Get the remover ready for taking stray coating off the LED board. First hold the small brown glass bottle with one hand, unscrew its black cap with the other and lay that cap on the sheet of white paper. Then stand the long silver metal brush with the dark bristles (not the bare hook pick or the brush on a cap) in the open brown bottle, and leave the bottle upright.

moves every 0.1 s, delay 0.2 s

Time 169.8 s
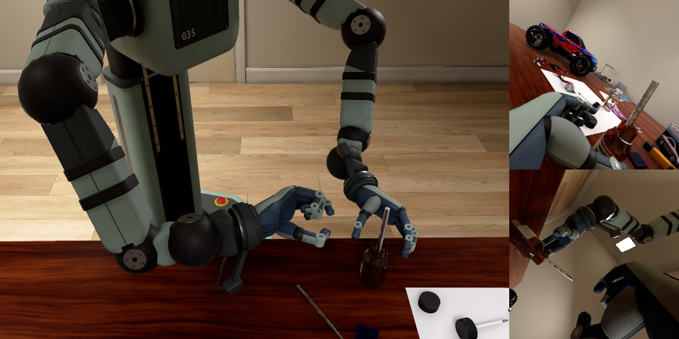C541 R527625363597505475525500597018t513518591i514561592m506536562r491534555e438576376 L552651381467510406406500533072t513503605i517418605m503418605r489418602e557602481

L505492516
hold
hold
hold
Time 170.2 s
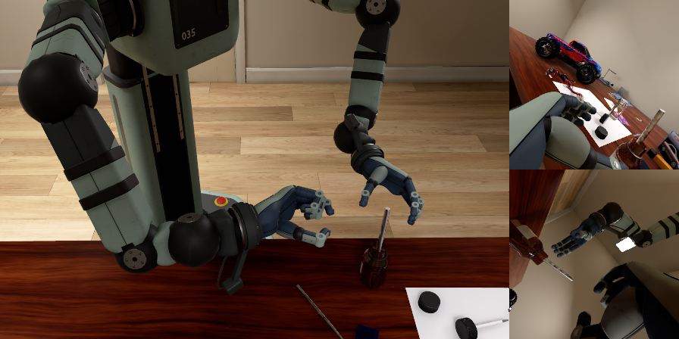C541 R527625364597505475525500597018t513518591i514561592m506536562r491534555e438576376 L556645392467510406406500533072t513503605i517418605m503418605r489418602e563595488

L499499501
hold
hold
hold
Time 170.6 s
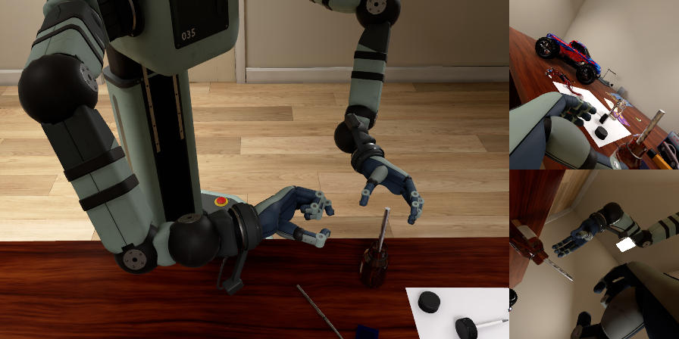C541 R527625363597505475525500597018t513518591i514561592m506536562r491534555e438576376 L556645392467510406406500534072t513503605i517418605m503418605r489418602e563595488

hold
hold
hold
hold
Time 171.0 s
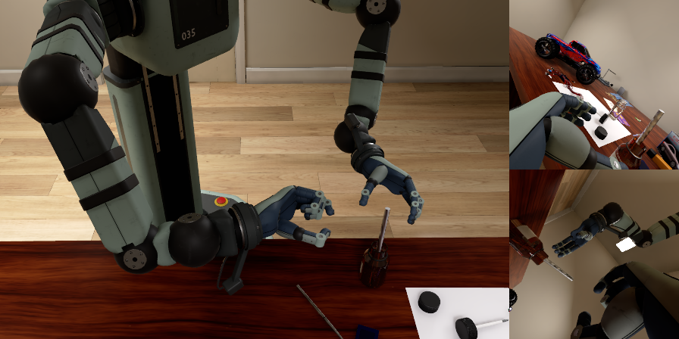C541 R527625363597505475525500597018t513518591i514561592m506536562r491534555e438576376 L556645392467510406406500534072t513503605i517418605m503418605r489418602e563595488

hold
hold
hold
hold
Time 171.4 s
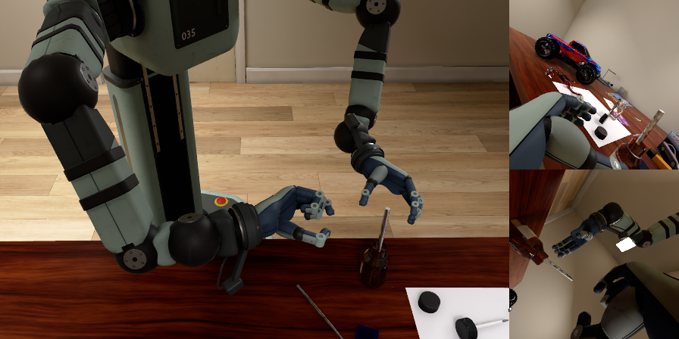C541 R527625363597505475525500597018t513518591i514561592m506536562r491534555e438576376 L556645392467510406406500534072t513503605i517418605m503418605r489418602e563595488

hold
hold
hold
hold
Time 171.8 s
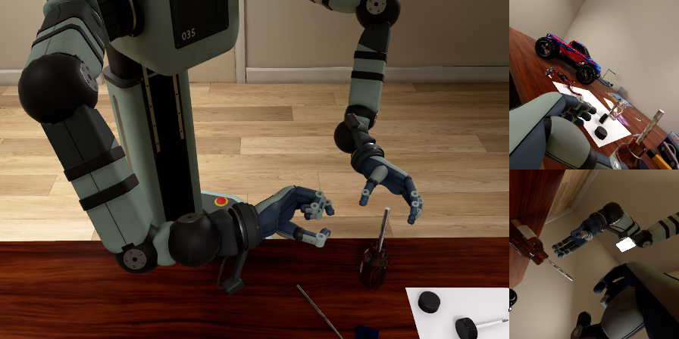C541 R527625363597505475525500597018t513518591i514561592m506536562r491534555e438576376 L556645392467510406406500534072t513503605i517418605m503418605r489418602e563595488

done
